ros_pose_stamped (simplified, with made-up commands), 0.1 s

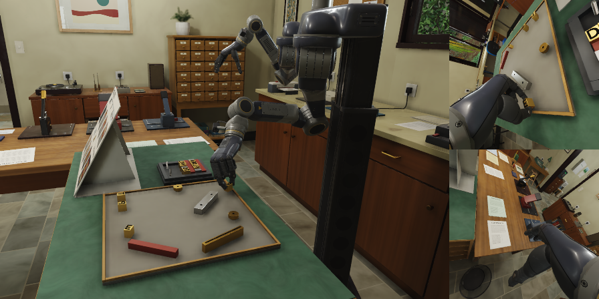R 340 -401 312, 0 0 -100, 97 -26 0, 96, tips 15 -12 123, 21 106 124, 4 106 125, -13 107 122, -28 104 102. L 316 270 40, -25 21 -95, -65 -76 0, 8, tips 15 -30 124, 15 -61 126, 6 -44 69, -10 -40 61, -21 -40 55. Base. Camera 297 1156 446, 3 -95 -32, -100 -4 2
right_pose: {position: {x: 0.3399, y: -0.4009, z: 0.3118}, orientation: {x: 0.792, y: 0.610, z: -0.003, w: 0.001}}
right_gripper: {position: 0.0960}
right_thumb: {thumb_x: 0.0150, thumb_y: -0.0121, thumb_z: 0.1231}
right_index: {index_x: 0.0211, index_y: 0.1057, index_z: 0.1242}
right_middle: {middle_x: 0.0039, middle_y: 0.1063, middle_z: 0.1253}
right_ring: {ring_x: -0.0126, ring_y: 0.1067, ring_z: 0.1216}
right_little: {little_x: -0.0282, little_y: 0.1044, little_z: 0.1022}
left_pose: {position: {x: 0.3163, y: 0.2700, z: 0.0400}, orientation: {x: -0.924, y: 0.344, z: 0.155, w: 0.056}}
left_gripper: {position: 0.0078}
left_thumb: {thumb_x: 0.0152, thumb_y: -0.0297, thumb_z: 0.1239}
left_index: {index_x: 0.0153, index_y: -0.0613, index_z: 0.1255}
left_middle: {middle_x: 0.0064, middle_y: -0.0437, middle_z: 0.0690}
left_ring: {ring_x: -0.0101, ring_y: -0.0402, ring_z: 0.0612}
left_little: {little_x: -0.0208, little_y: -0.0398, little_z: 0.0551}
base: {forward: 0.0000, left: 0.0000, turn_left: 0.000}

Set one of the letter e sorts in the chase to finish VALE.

right_pose: {position: {x: 0.3399, y: -0.4013, z: 0.3117}, orientation: {x: 0.792, y: 0.610, z: -0.003, w: 0.001}}
right_thumb: {thumb_x: 0.0149, thumb_y: -0.0120, thumb_z: 0.1231}
left_pose: {position: {x: 0.3196, y: 0.2659, z: 0.0666}, orientation: {x: -0.923, y: 0.348, z: 0.155, w: 0.057}}
left_gripper: {position: 0.0000}
left_thumb: {thumb_x: 0.0160, thumb_y: -0.0438, thumb_z: 0.1196}
left_index: {index_x: 0.0174, index_y: -0.0473, index_z: 0.1207}
left_middle: {middle_x: 0.0064, middle_y: -0.0437, middle_z: 0.0669}
left_ring: {ring_x: -0.0101, ring_y: -0.0407, ring_z: 0.0588}
left_little: {little_x: -0.0208, little_y: -0.0398, little_z: 0.0533}
base: {forward: -0.0001, left: 0.0001, turn_left: 0.000}
